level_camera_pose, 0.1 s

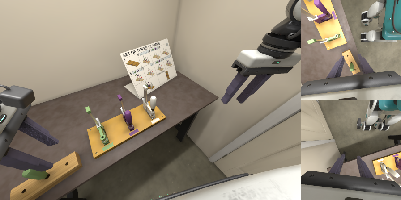R 301 268 264, -1 100 0, -100 -1 -8, 50. L -275 301 92, 0 100 0, 36 0 -93, 55. Base. Camera 1337, 0 72 70, 100 0 0
R575567316499600500400499492050 L431575273500600500536500407055 B500500500

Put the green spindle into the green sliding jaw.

R575567316500600500400500492050 L421579269499600500562500421055
